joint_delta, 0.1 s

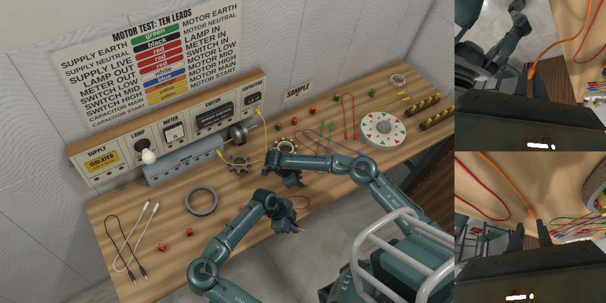R joints 94 2 -119 51 99 -105 158, 531 -153 51, -24 -53 -81, 91 -41 0, 26. L joints 90 30 -93 101 121 -71 -68, 368 0 110, -38 -44 -82, 75 -67 1, 12. Torso joints 363. Base. Camera 63 435 1288, 49 -27 -83, -50 -87 -1

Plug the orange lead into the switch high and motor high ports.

R490497500487497502498500 L496488498491492499491488 B500500500
